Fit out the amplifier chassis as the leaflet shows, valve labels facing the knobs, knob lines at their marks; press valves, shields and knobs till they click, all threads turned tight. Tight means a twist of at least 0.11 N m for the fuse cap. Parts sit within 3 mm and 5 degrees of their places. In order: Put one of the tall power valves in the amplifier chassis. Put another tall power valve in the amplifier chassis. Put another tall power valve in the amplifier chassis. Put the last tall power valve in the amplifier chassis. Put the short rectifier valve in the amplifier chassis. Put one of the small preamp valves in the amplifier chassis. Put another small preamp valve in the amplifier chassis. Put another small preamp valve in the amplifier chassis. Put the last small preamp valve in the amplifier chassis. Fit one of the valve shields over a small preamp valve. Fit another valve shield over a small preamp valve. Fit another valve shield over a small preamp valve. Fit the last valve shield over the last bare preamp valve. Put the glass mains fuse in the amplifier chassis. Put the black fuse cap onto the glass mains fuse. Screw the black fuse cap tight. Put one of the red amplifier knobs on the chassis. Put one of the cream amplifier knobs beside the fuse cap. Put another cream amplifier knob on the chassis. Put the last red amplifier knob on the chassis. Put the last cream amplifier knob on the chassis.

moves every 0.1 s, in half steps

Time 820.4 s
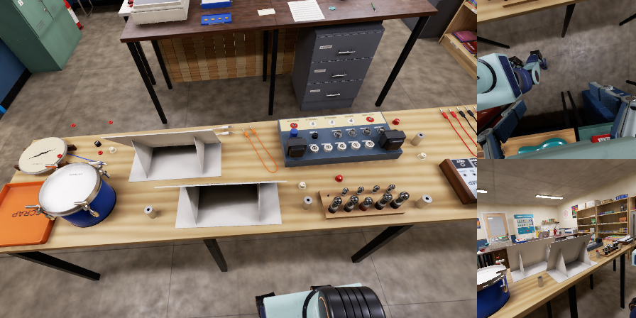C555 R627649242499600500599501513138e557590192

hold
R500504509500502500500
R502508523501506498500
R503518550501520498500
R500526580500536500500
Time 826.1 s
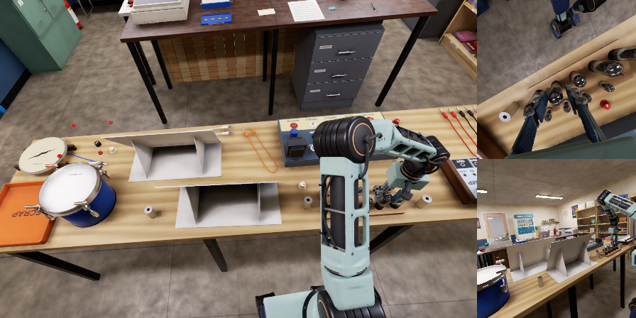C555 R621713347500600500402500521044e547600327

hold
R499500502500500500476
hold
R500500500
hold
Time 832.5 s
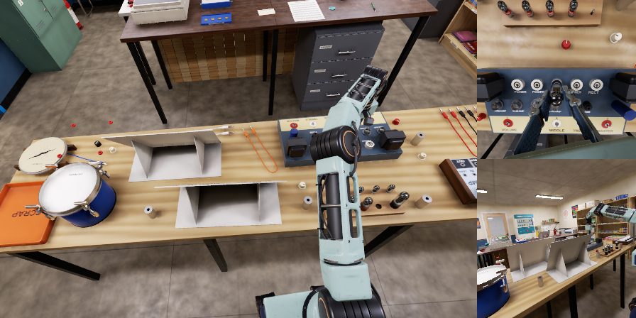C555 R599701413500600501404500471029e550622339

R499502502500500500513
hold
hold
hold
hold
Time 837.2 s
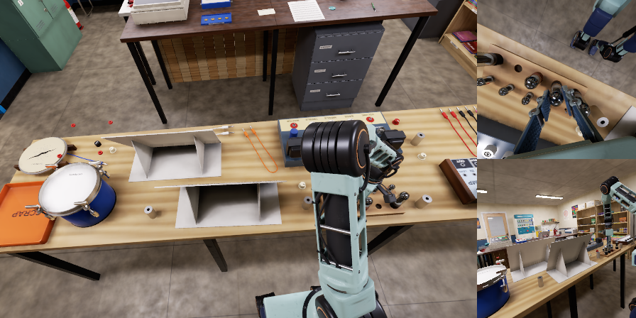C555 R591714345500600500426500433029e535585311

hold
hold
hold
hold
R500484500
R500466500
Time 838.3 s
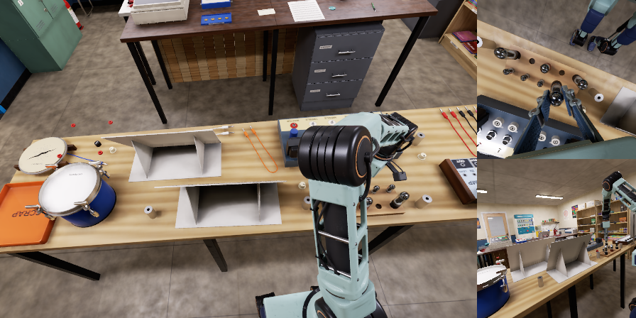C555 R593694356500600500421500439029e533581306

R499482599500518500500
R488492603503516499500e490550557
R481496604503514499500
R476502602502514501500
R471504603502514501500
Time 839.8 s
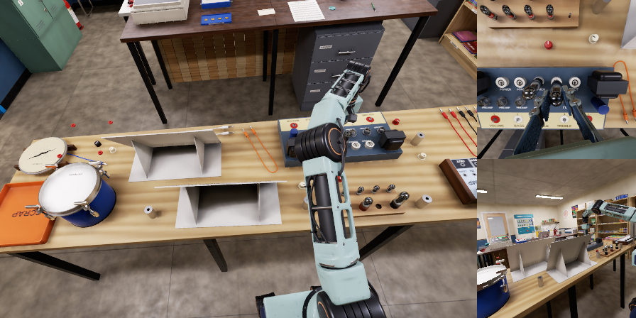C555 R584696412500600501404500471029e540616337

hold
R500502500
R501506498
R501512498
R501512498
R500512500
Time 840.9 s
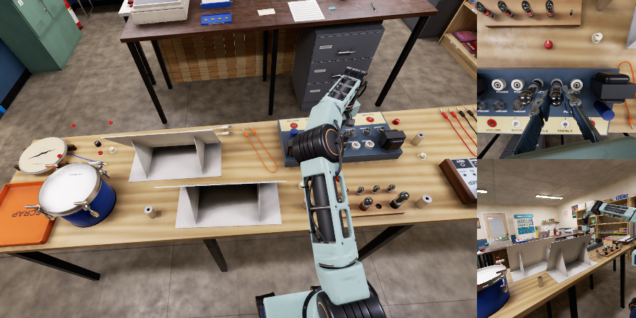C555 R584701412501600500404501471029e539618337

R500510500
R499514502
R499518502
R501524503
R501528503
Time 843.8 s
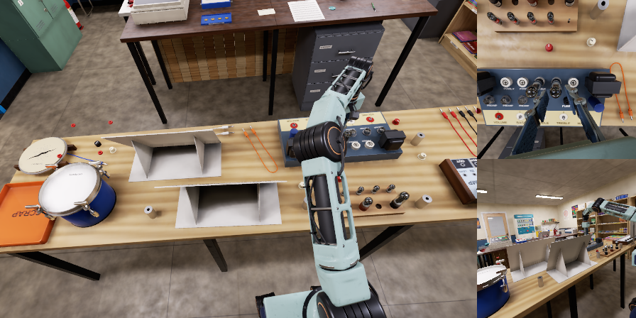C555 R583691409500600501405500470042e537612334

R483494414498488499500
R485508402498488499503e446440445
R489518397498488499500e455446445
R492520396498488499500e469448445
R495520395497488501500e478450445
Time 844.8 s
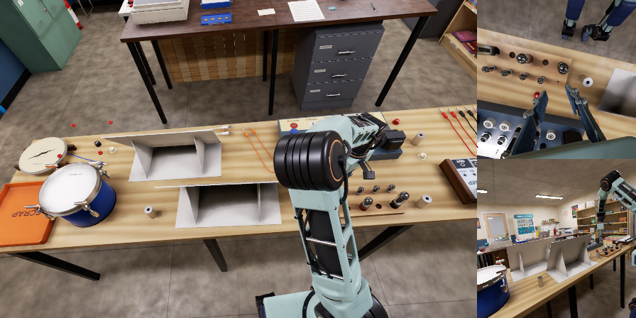C555 R577698356500600502414501450045e523582302

R494516433
R497512459
R498506481
R501502494498500499500
hold
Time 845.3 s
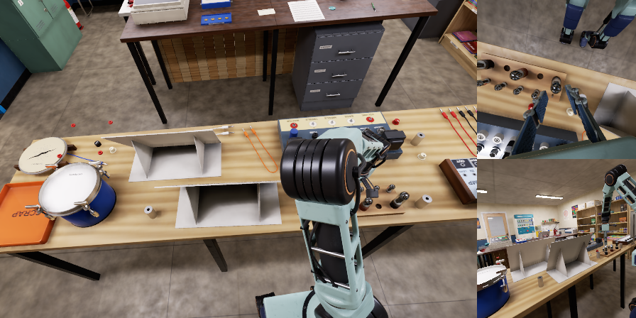C555 R576700345500600501415500448045e524578296

hold
hold
R500514500
R500528500
R500544500
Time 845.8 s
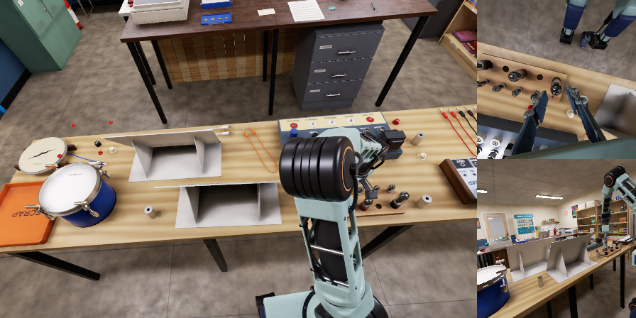C555 R576703345500600500414500448045e524579299

R502554501
R503548499
R501534498
R500518500
hold
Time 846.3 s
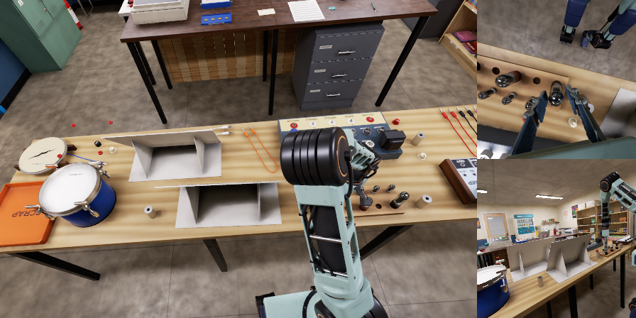C555 R577714345500600500414500448045e526583306

R500500500
R500500500500500500476
R500500500
hold
hold
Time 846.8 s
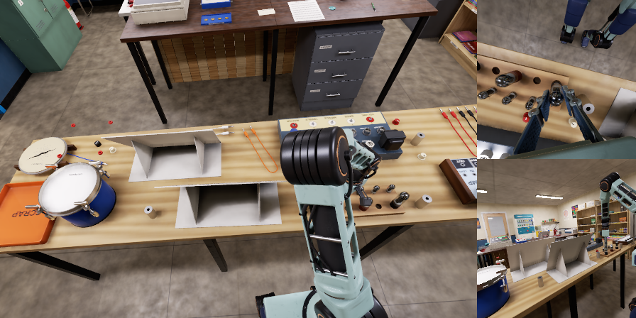C555 R577714345500600500414500448029e526583306

hold
hold
hold
hold
R500482500
R497464501
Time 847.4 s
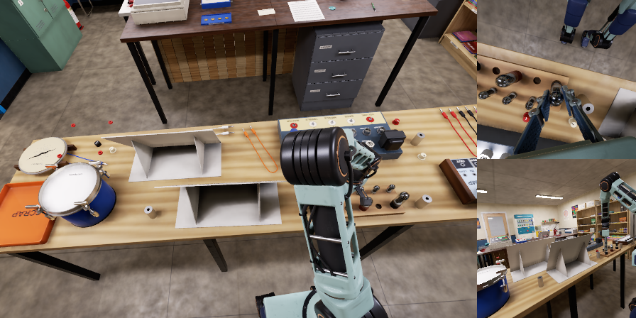C555 R577713345500600500414500448029e526583305

R487448514500502500500
R476442533500504500500e472494475
R456452559498506499500
R442466579498510499500
R433478590500512500500
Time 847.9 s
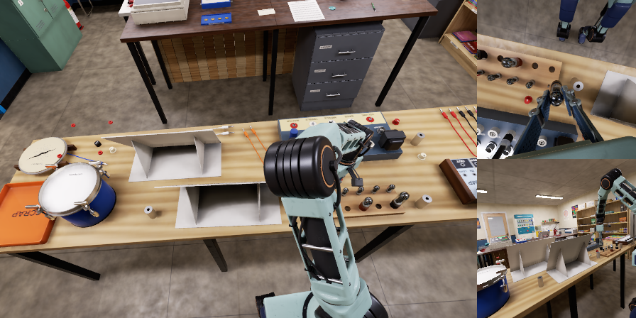C555 R568700356501600500412500453029e518583301

R434484588502514501500
R436484587502514501500
R439484582502512501500
R453488562502508501500
R470492539502504501500
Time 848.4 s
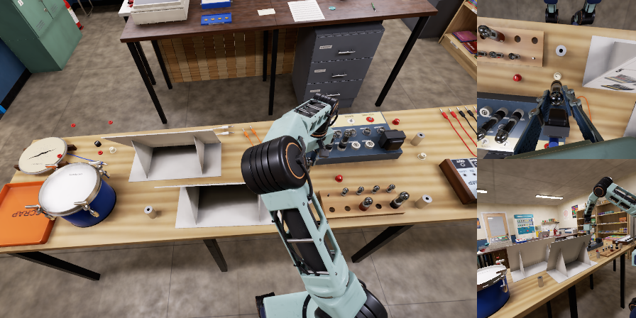C555 R552696378501600499407501463029e510593308

R487496518
hold
R500500500
hold
hold
B500498500
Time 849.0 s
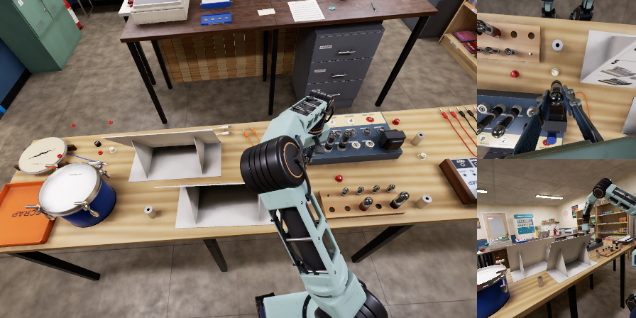C555 R550696380501600500407500463029e509593309

B500494499
B501490498
B501486498
B501482498
B501478497
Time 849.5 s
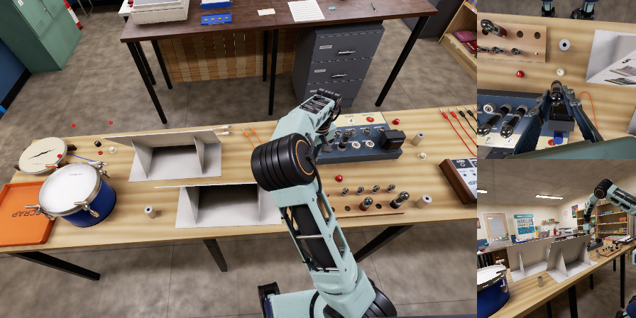C555 R557696381501600500407501464029e516593310

B501475496
B502472496
B502470496
B502467495
B502466495
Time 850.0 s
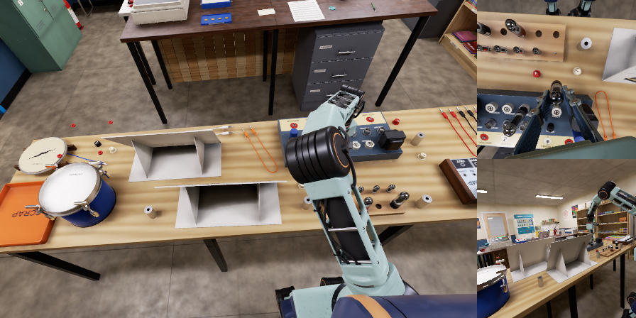C555 R574696384501600500406501465029e532593314

B502464495
B502462495
B502462494
B502462494
B502463495
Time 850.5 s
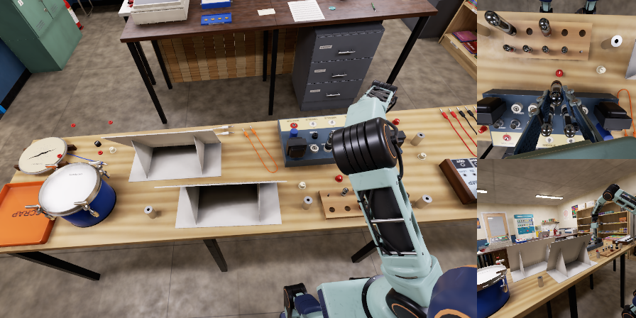C555 R597696387501600500406500467029e553593318

B502463495
B502463495
B502465495
B502468495
B502470495
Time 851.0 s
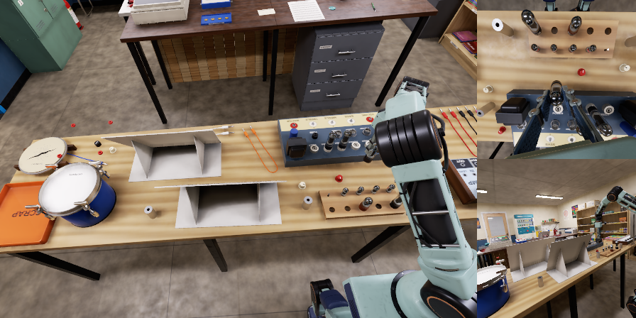C555 R619696390500600500405500469029e574593321

B502472496
B501475497
B501479497
B501482497
B501486498
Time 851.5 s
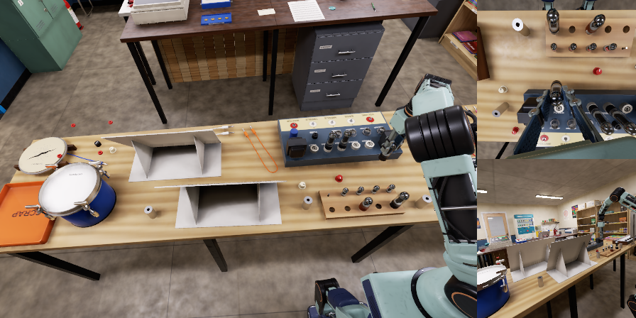C555 R633696391500600500405500470029e587593323

B501490499
B500494499
hold
hold
hold
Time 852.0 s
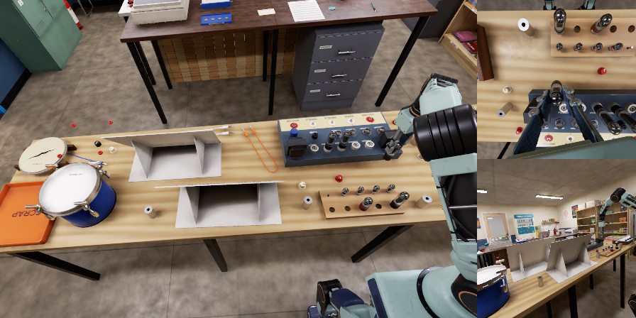C555 R637696392501600500404500471029e590593323

hold
hold
R495498511
R490494526
R483492549
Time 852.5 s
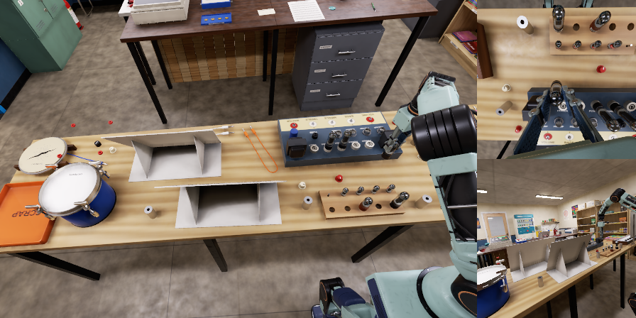C555 R635695394501600500404501471029e590595325

R476490568
R475500576500502500500
R477510576502502501500
R486512558
R491510533
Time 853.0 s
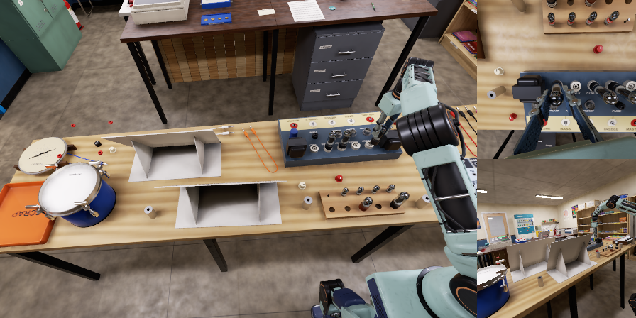C555 R630696413501600499404500471029e593605335

R495504515
hold
R500500500
hold
R500500500
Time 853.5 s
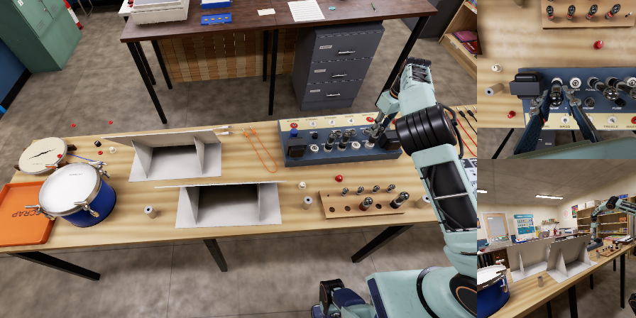C555 R629696415500600500404500471029e593606336

hold
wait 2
R500504500
R500508500
R500510500
R500510500
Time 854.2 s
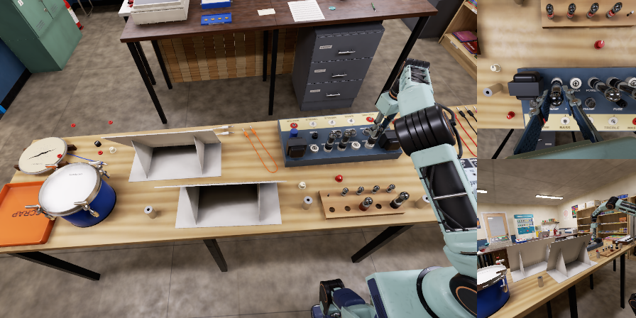C555 R629698415500600500404500471029e593607337

R500512500
R500512500
R500512500
R500510500
R500510500
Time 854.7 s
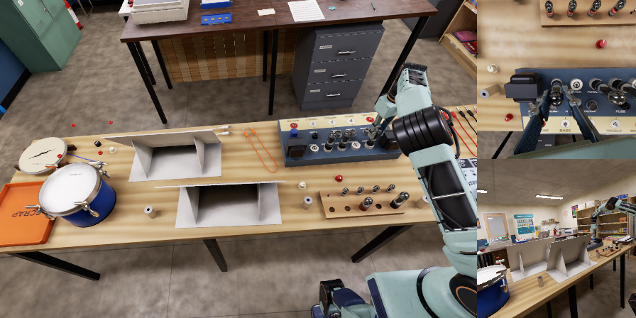C555 R629701415501600500404500471029e593608337

R500510500
R500512500
R500516500
R500522500
R500526500
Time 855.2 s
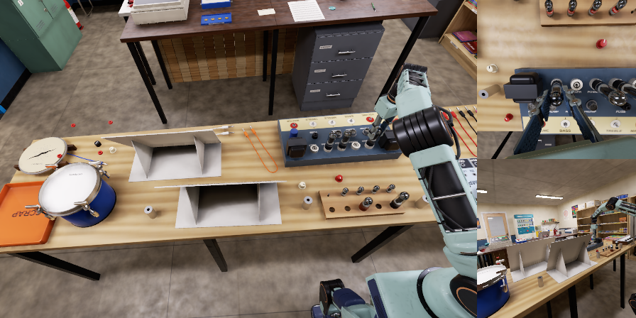C555 R629701414500600501404501471029e593608338

R500530500
R500534500
R501502503500500500500
R499502502
hold
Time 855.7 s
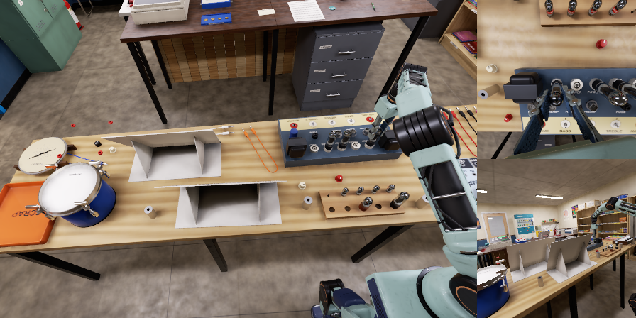C555 R629702414500600500404500471029e593608337

hold
hold
hold
R499504502500500500513
hold
R500502500
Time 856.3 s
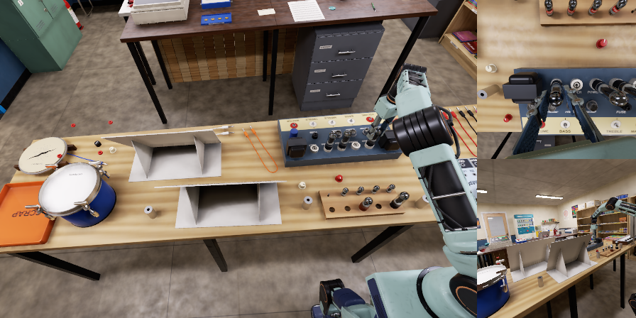C555 R629702415500600500404500471041e593608338

hold
hold
hold
R500484500
R501468498
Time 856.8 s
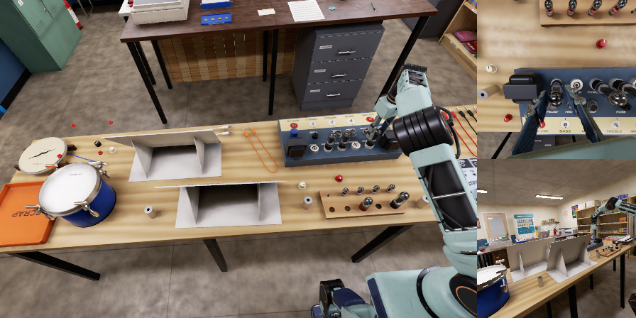C555 R629701415500600500404500471042e593608337

R499450497
R500444491
R504456464
R509476435
R510496414
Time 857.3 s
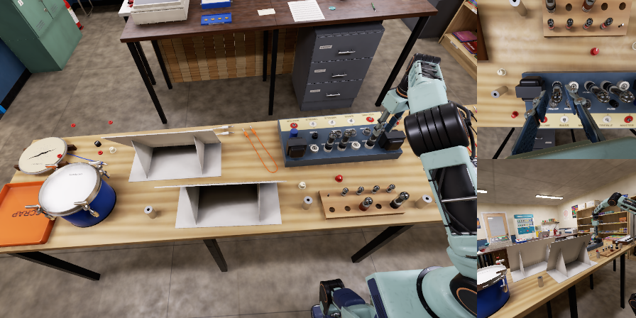C555 R630690407500600501404500471042e592599330

R512510401498500499503e477452440
R510520396
R511524399
R513524400
R513522398
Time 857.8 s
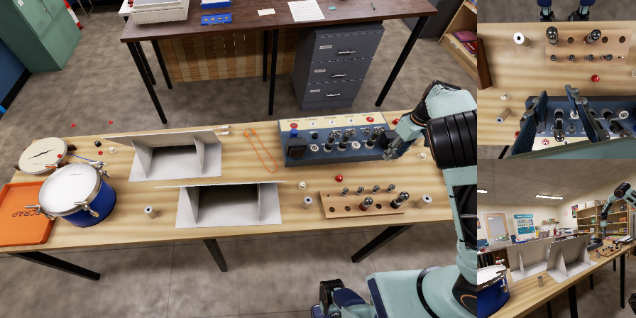C555 R633694380500600501404501471045e589585313

R512520397
R511518399
R509518402497502501500
R510518409
R509516431
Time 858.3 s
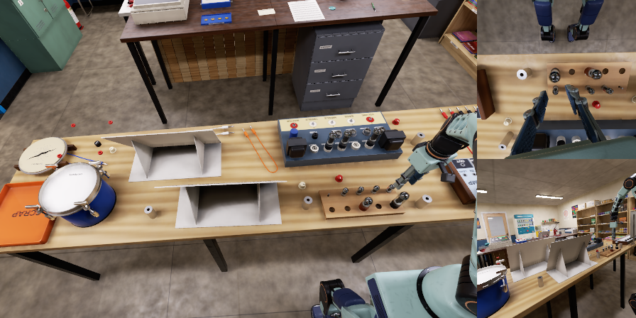C555 R636700353500600501404500472045e594575297

R505512456
R502506481
hold
hold
hold
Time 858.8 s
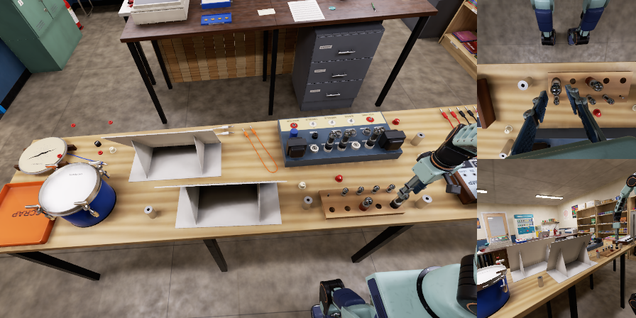C555 R636701347500600500404500472045e596573294

hold
R500512500
R500526500
R502542501
R501552503
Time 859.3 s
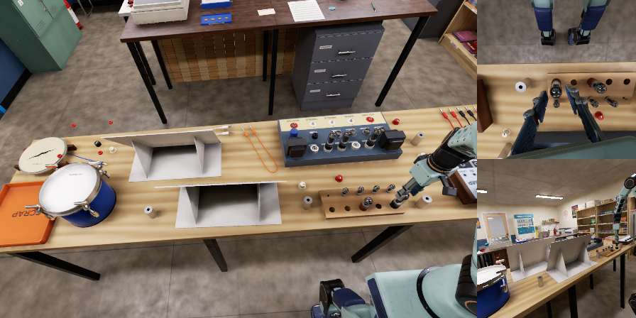C555 R636706347500600499404500472045e595576299

R501546503
R501532503
R500514500
R500504500
hold
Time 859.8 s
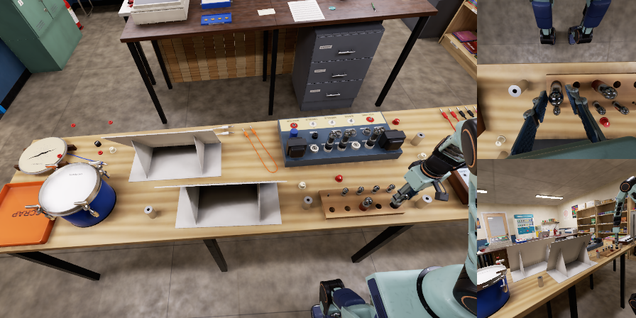C555 R636714348500600500404500472045e595579306

R500500500500500500476
hold
hold
hold
hold
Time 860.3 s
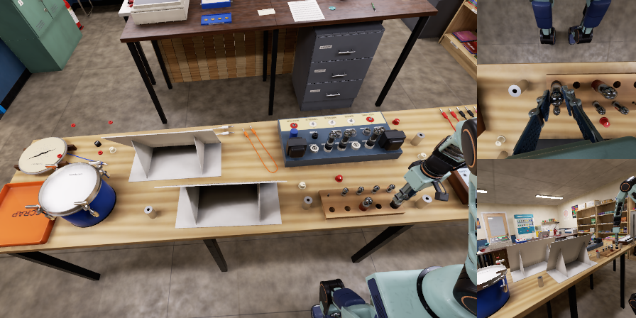C555 R637714348500600500404500472029e595579306

hold
hold
R500500500500500500490
hold
hold
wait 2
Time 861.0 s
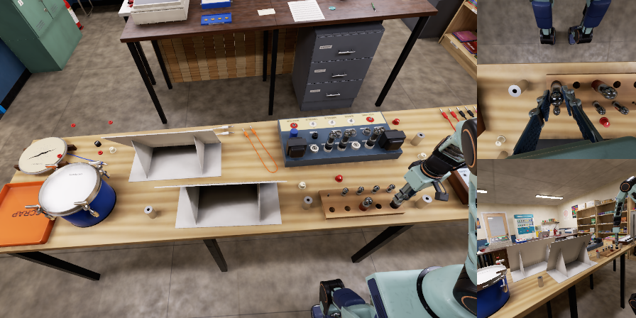C555 R637714348500600500404500472028e595579306

R500482500
R499460502
R494432508e492480447
R488412521e490480442
R477418549
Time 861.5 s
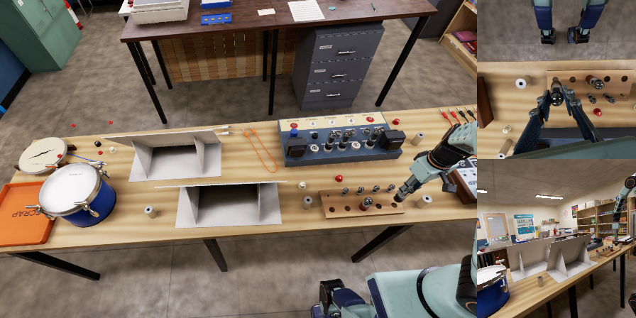C555 R635700350500600500404500472028e594574295

R466436575
R460458594
R455472603
R454482605
R456486605
